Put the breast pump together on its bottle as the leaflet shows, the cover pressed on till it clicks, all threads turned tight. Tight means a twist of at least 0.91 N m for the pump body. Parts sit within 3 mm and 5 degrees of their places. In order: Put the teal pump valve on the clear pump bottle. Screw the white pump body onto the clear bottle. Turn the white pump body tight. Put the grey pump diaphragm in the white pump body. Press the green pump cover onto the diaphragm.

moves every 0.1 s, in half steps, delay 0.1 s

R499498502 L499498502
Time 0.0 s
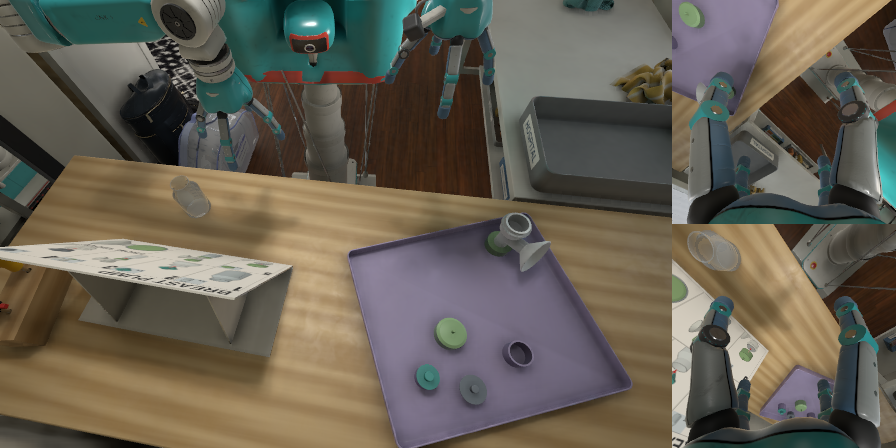C561 R451605355499600500600501494126t500427623i572500623m500572623r428500623e383560376 L536579355501600501400501506126t500573623i573500623m500427623r427500623e599537388

B500500496
B499500487
R501496503 L501496503 B498500473
R500496504 L500496504 B497499460
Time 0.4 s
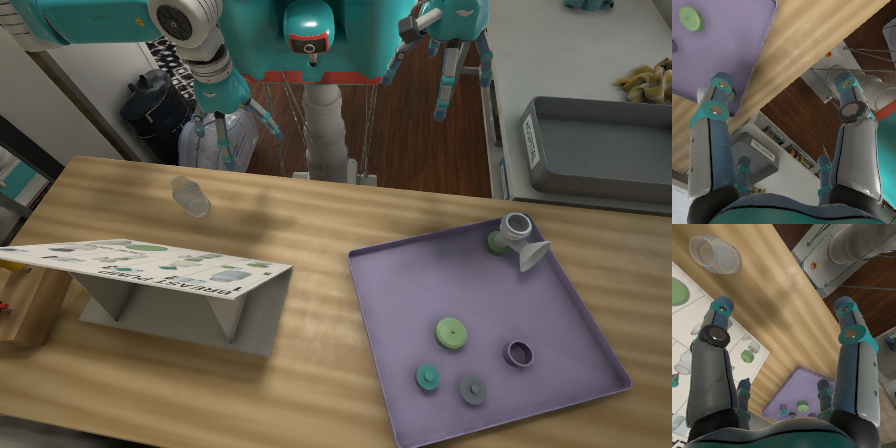C561 R449605355499600500600501492126t500427623i572500623m500572623r428500623e383560377 L534579354501600501400500508126t500573623i573500623m500427623r427500623e598537387

B496498450
R497498501 L498498499 B495497441
B494495432
L497498501 B494493424
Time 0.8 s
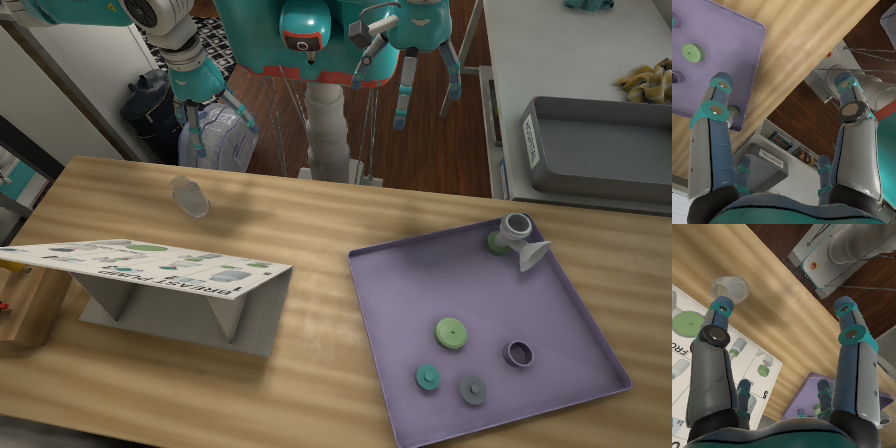C561 R436605363499600500597501477126t500427623i572500623m500572623r428500623e375560393 L520579349501600501403500523126t500573623i573500623m500427623r427500623e589537373

R499498502 B494491421
B493489418
B494486419
B495484420
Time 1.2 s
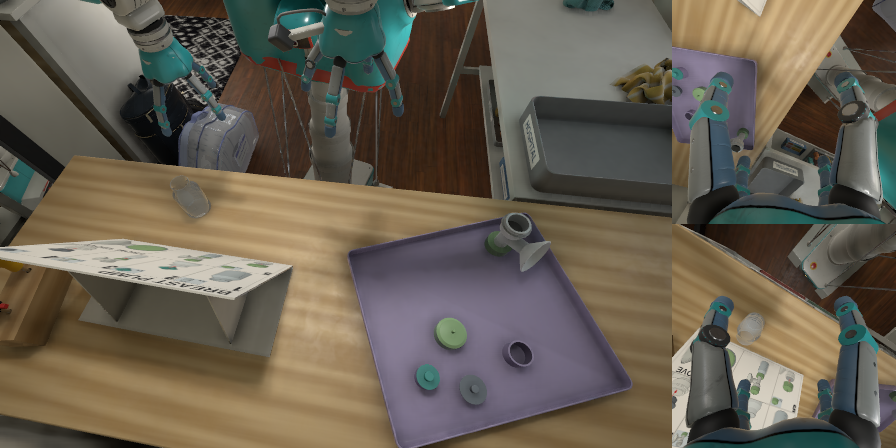C561 R421605377500600500590501457126t500427623i572500623m500572623r428500623e367560418 L500579346501600501410501543126t500573623i573500623m500427623r427500623e573537355

B496481427
B498479435
B499477444
B501475461
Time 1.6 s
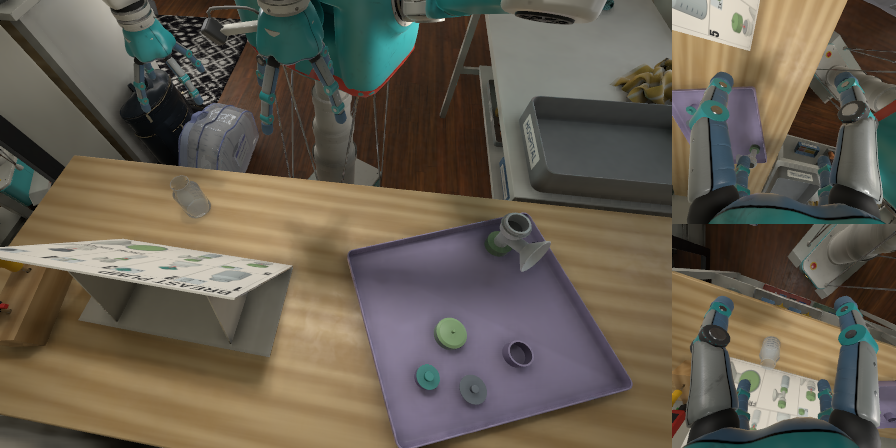C561 R410605392499600500581501441126t500427623i572500623m500572623r428500623e364560443 L482579346501600500419501559126t500573623i573500623m500427623r427500623e554537341

R503498499 B502474474
hold
R503496499 L504496500
hold
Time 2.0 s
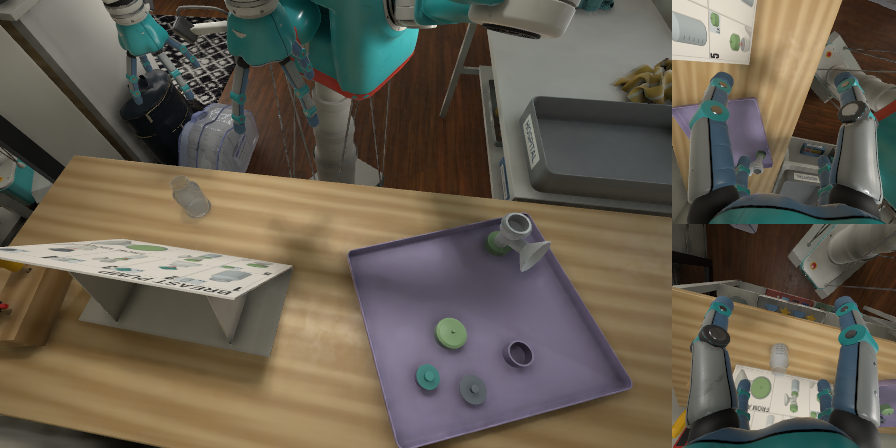C561 R406605395500600501577501436126t500427623i572500623m500572623r428500623e364560452 L475579346501600501423501563126t500573623i573500623m500427623r427500623e545537336

L503496504
hold
hold
R502498501
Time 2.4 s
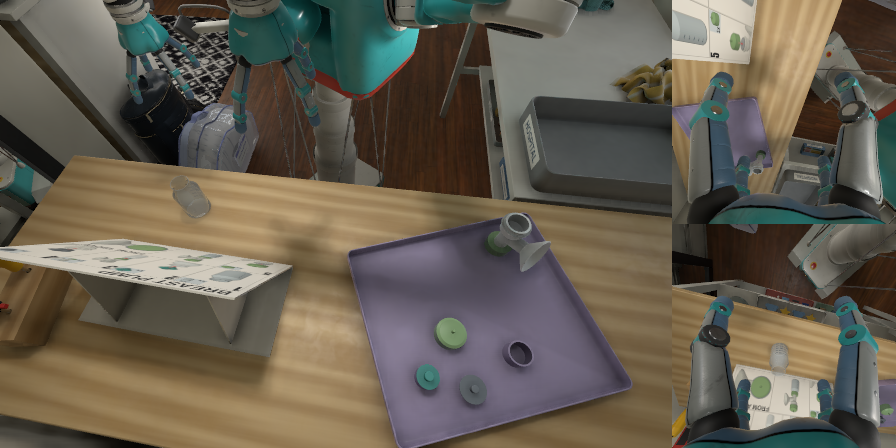C561 R406605395500600500577501436126t500427623i572500623m500572623r428500623e364560452 L475579346501600500423501563126t500573623i573500623m500427623r427500623e546537336

hold
hold
hold
R502500501 L502500501 B500500500
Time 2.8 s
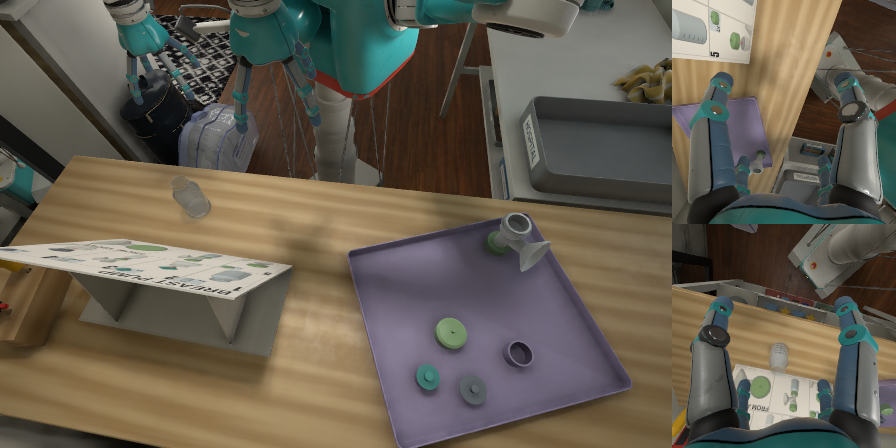C561 R406605395500600500577501437126t500427623i572500623m500572623r428500623e364560452 L476579346501600500423501563126t500573623i573500623m500427623r427500623e546537336

R502510501e498528495 L502510501e495532488
R501524503e496556494 L503524504e488564480
R500542500e497572492 L498542499e486580479
R498550499e497574492 L497550496e488584480
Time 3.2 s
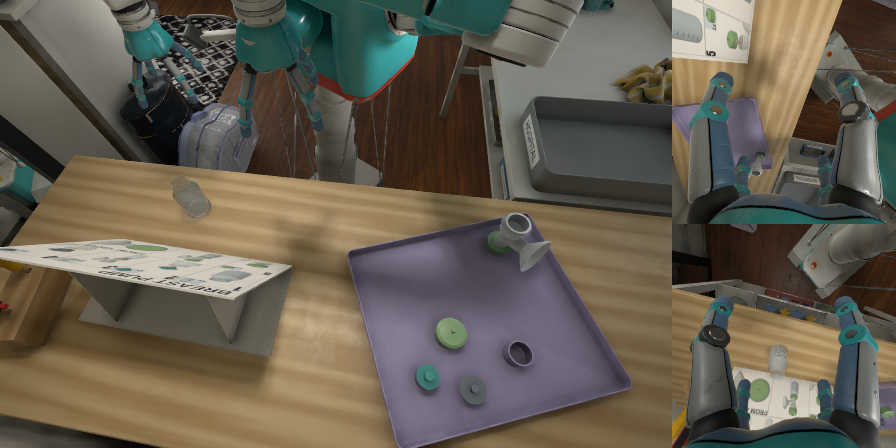C561 R407609396500600500577501436126t500427623i572500623m500572623r428500623e364566451 L476583346501600500423501563126t500573623i573500623m500427623r427500623e545544334

R501550503e497574492 L501552503e488582480
R503540504500500500500e496558494 L503540504500500500500e491564487
R502534501e499550493 L502534501e491556491
R502536501e497554492 L502536501e489562490
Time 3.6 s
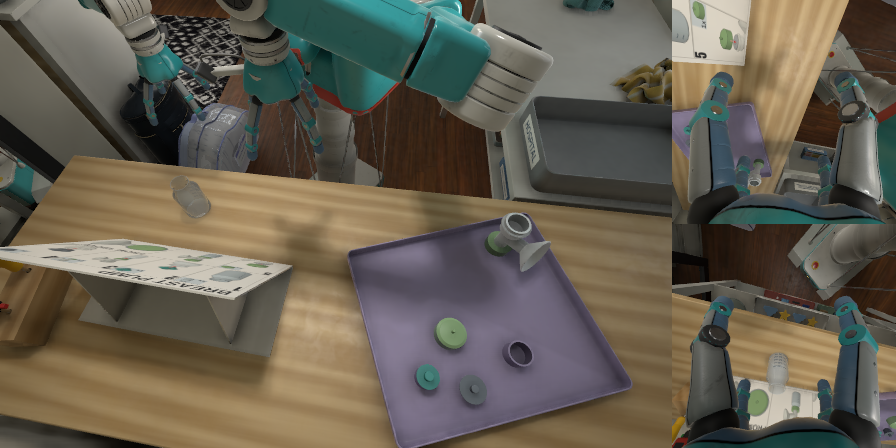C561 R406620395500600501577501436126t500427623i572500623m500572623r428500623e363581450 L476594346501600500423500563126t500573623i573500623m500427623r427500623e542561330

R502536501e497556492 L502534501e486568488
R501524503e497550492 L503524504e483562489
Re501530494 Le486540493
hold
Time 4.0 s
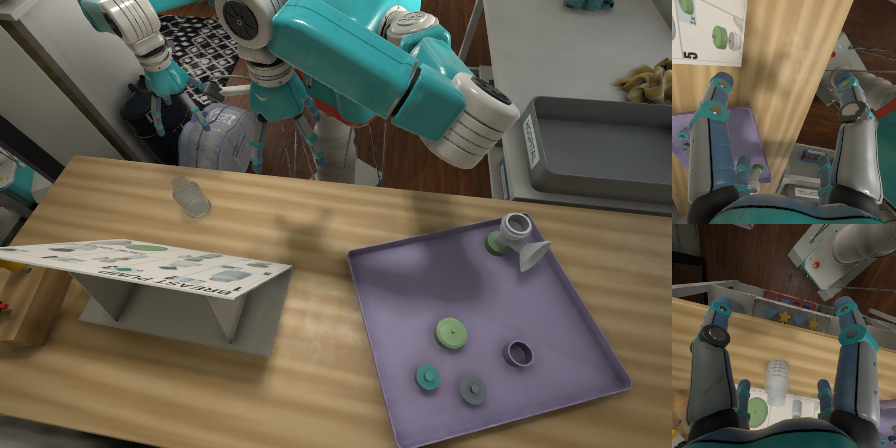C561 R406627395500600501577501436126t500427623i572500623m500572623r428500623e362592448 L476600346501600501423501563126t500573623i573500623m500427623r427500623e539574328

hold
hold
hold
R500500496490512497500t500503500i497500500m500497500r503500500e490488515 L511506487500494500500t500497500i496500500m500503500r504500500e519494503
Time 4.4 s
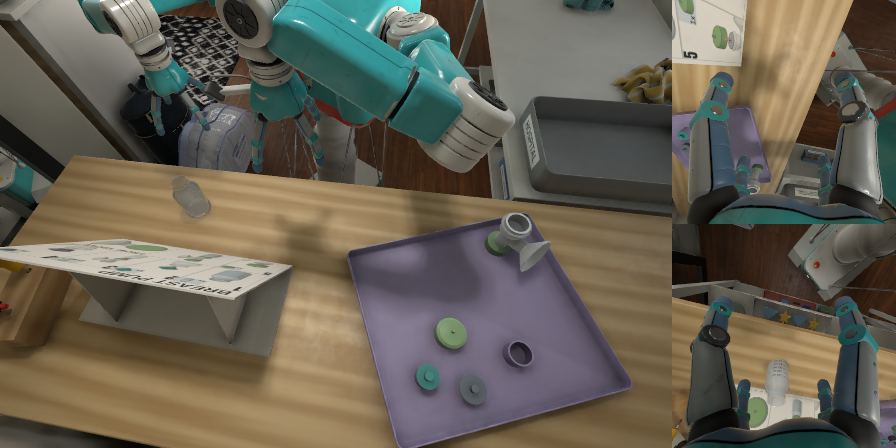C561 R406626395500600501577501436126t500427623i572500623m500572623r428500623e363593447 L476600346501600500423501563126t500573623i573500623m500427623r427500623e539576327

R499502493480524495500t500505501i493500502m500493502r507500502e483486529 L523512471500490500500t500488500i488500500m500512500r512500500e541488507
R499502493475528492500t500516504i476500505m500476505r524500505 L538520452499484502500t500488500i488500500m500512500r512500500e564480514
R499504493476528490500t500504501i494500502m500494502r506500502 L547528434499476502500t500490500i489500500m500511500r511500500e575480520
R497502492476528490500t500512502i482500502m500482502r518500502 L554532424500474500500t500493500i489500500m500511500r511500500e572496518
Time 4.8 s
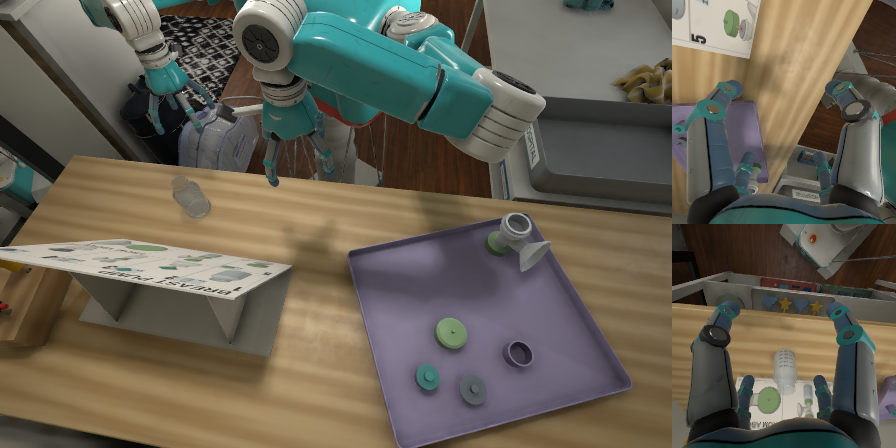C561 R406628393503599486565488425109t500437626i560500627m500560627r440500627e360592452 L481604338501600500417500555110t500561623i561500624m500439624r439500624e547574329

R497502492477528488500t500497499i503500499m500503499r497500499 L557532421500472500500t500495500i489500500m500511500r511500500
R497502492478528487500t500493497i511500496m500511496r489500496 L557534421498472499500t500495500i490500500m500510500r510500500
R498502490478528487500e490528524 L556534420497472501500t500494500i496500500m500504500r504500500
R497502492479528485500e489536526 L555534422499472502500t500493500i497500500m500503500r503500500
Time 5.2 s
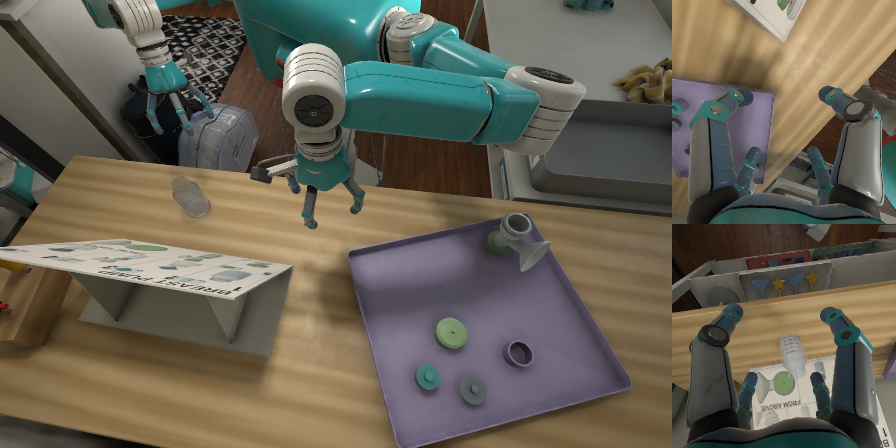C561 R405628391506595468546469417113t500435624i561500625m500561625r439500625e356596458 L493612320501600501407501537091t500555624i550500623m500450623r450500623e561575332

R499504493479526483500 L556534423500474500500t500499500i493500499m500507499r507500499
R497504492479526483500 L556534423498474499500t500487499i473500495m500526495r527500495
R498502490478524482500 L555532422498472499500t500498500i500500499m500500499r500500499
R499504493479524480500 L556532423500472500500i507500501m500494501r493500501
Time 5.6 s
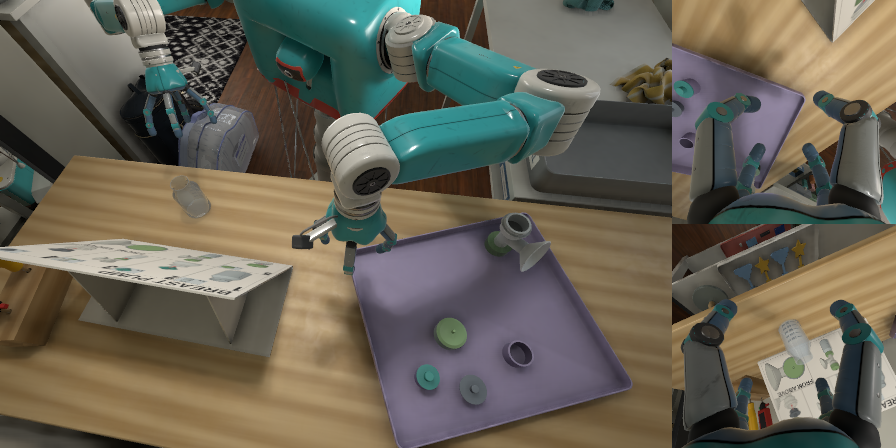C561 R405629388509587452524451416123t500431623i568500623m500568623r432500623e354603464 L505620303501600500401500517069t500546623i536500622m500464622r464500622e568578335

R497504492479524478500 L555534422499474502500m500487502
R497504492479522478500 L555534422497474501500
R498504490480522477500 L555534422498472499500i502500500r498500500
R498506490480522477500 L556534420498472499500e487510491
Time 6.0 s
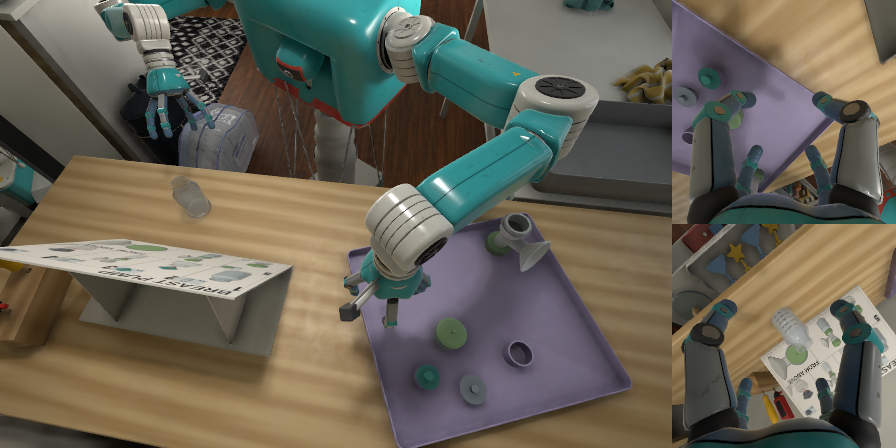C561 R404631386513576437501436423124t500431623i568500623m500568623r432500623e353611470 L517628286500600500400500496082t500548624i547500624m500453623r453500624e570581335

R500506491479520474500 L556534420500472500500
R499504493479518474500 L556532425500474500500
R499506493479518474500 L556534425498474499500
R498506490480518472500 L549528433497476501500
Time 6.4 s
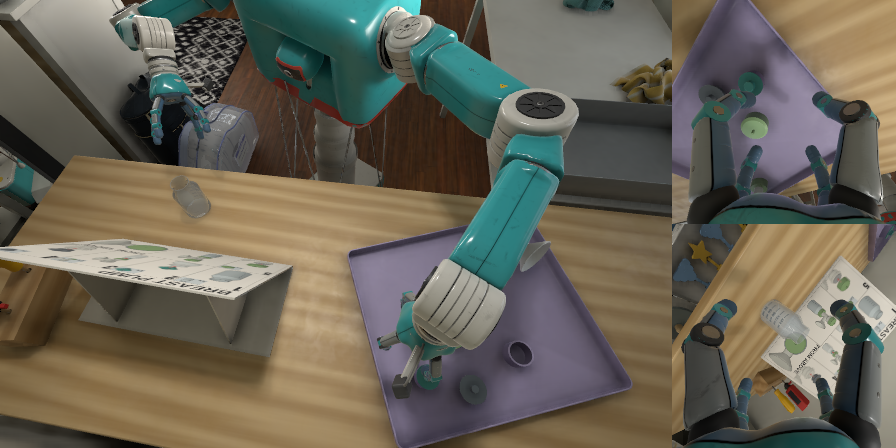C561 R404632383515563424477427435124t500431623i568500623m500568623r432500623e354620477 L529636269500600501403500476082t500548624i547500623m500453623r453500623e565584332

R498506490480516472500 L539522446497480501500
R499506493481514470500 L527514464498486499500
R499506493481514470500 L514506480
R497506492481514470500 L505500494500498500500
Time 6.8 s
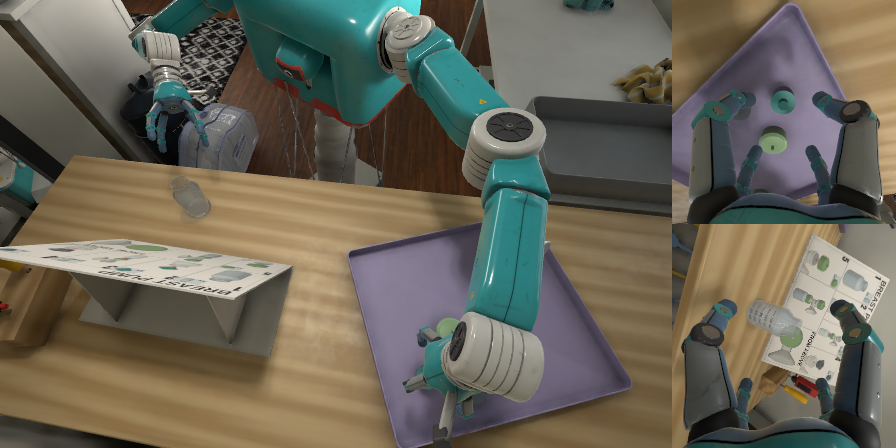C561 R403634381518548414454427450124t500431623i568500623m500568623r432500623e358632482 L536641258500600500407500464082t500548624i547500623m500453623r453500623e556589328

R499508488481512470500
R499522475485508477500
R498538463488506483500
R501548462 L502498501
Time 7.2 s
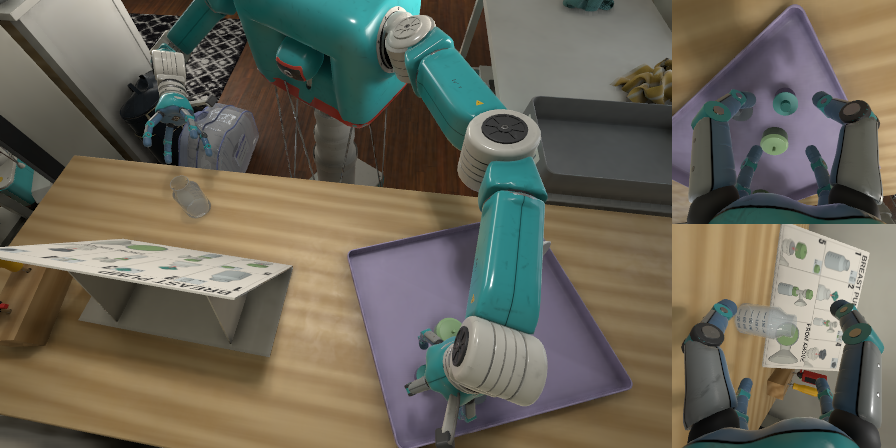C561 R403637376519533408437432463124t500431623i568500623m500568623r432500623e365645486 L536641258500600500407500463082t500548624i547500623m500453623r453500623e555590327

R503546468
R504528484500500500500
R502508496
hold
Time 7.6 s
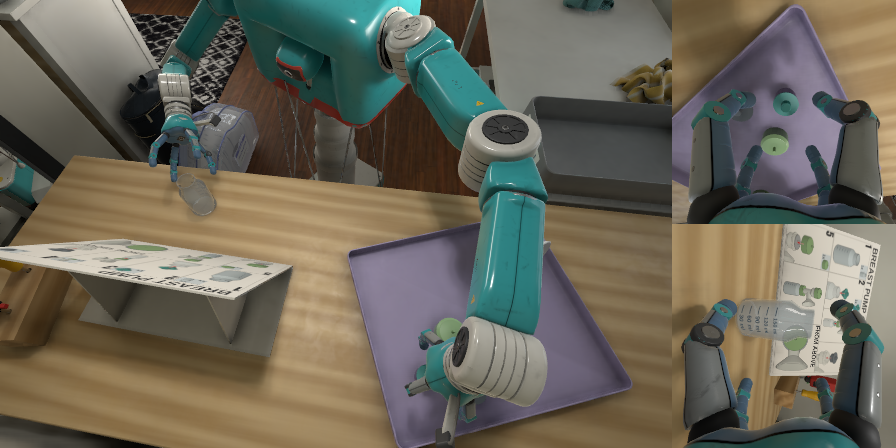C561 R403646370519531407435433464124t500431623i568500623m500568623r432500623e370651484 L537641257500600500407500463082t500548624i547500623m500453623r453500623e555590328

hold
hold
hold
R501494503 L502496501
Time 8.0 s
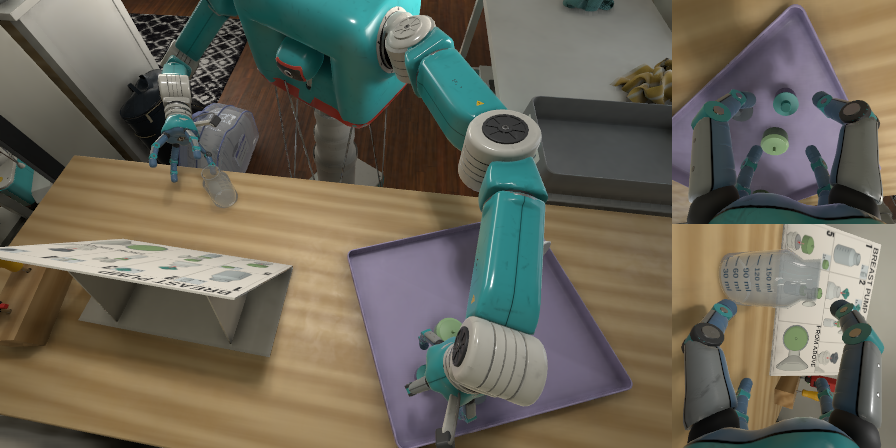C561 R403646370519531407435433464124t500431623i568500623m500568623r432500623e370651484 L537641258500600500407500463082t500548624i547500623m500453623r453500623e555590328

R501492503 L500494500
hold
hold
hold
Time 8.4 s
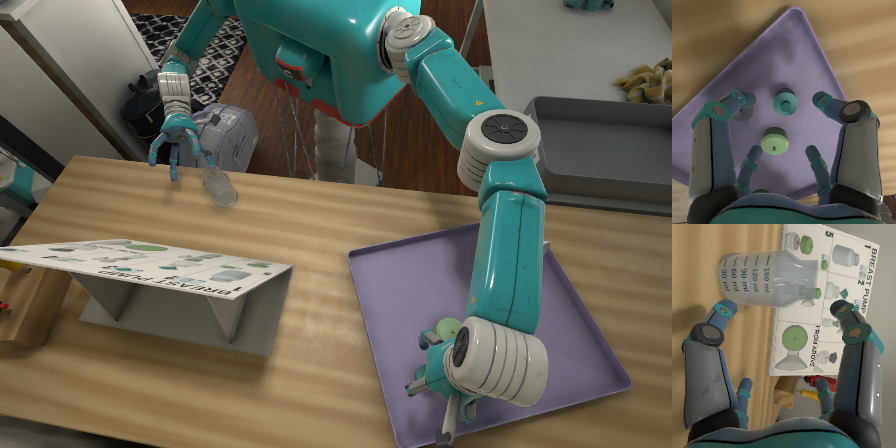C561 R403645371519531407435433464124t500431623i568500623m500568623r432500623e370651484 L536640257500600500407500463082t500548624i547500623m500453623r453500623e555589327

R498498521
R495498542
R495496560
R500494567
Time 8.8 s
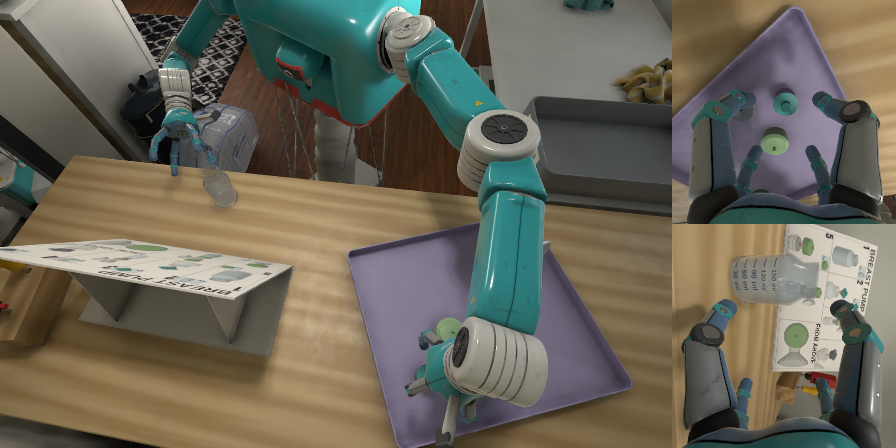C561 R402645377519531407435433464124t500431623i568500623m500568623r432500623e369651488 L536640257500600500407500463082t500548624i547500623m500453623r453500623e555589327

R510494556
R516492535
R514494516
hold
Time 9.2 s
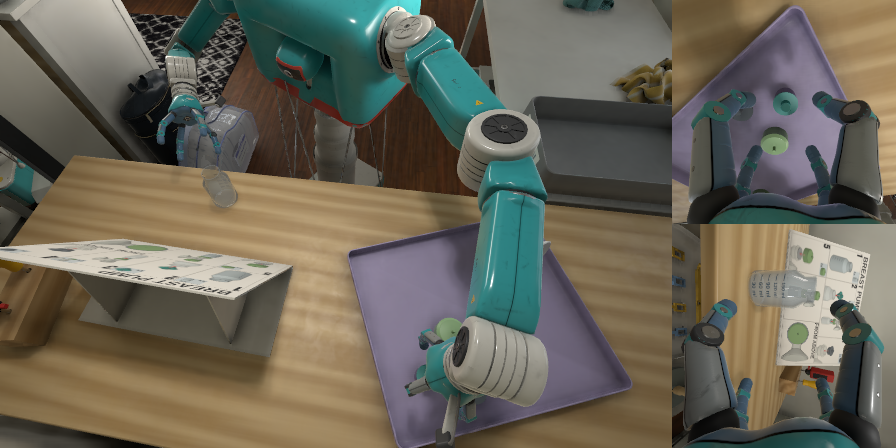C561 R404644387519531407435433464124t500431623i568500623m500568623r432500623e369651499 L536640257500600500407500463082t500548624i547500623m500453623r453500623e555589327

hold
hold
R518498491
R537500480
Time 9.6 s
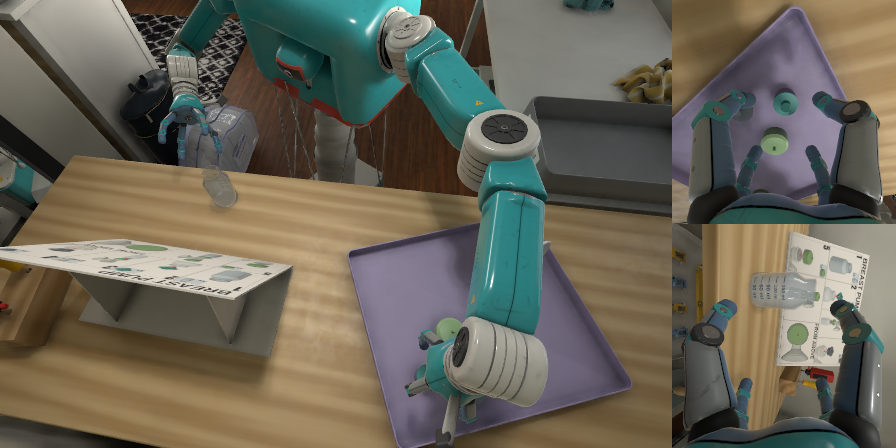C561 R405644387519531407435433464124t500431623i568500623m500568623r432500623e370651499 L536640257500600500407500463082t500548624i547500623m500453623r453500623e555589327

R553504471
R561504468502502501500e536532442
R551500474e530522450
R536500482e523516467
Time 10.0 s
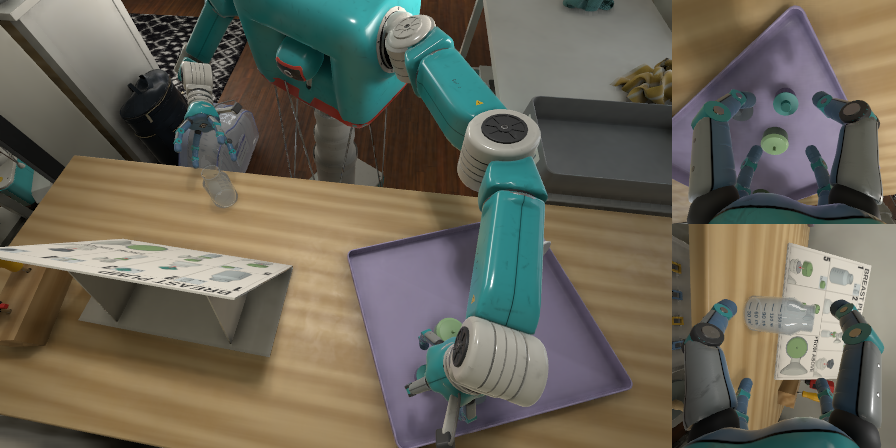C561 R416645380518532407435433464124t500431623i568500623m500568623r432500623e376658489 L536640257500600500407500463082t500548624i547500623m500453623r453500623e555589327

R520500492e513510484
Re504504496
hold
hold
R503512481490498497500t500507500i495500500m500495500r505500500 L499516502t500492500i492500500m500508500r508500500
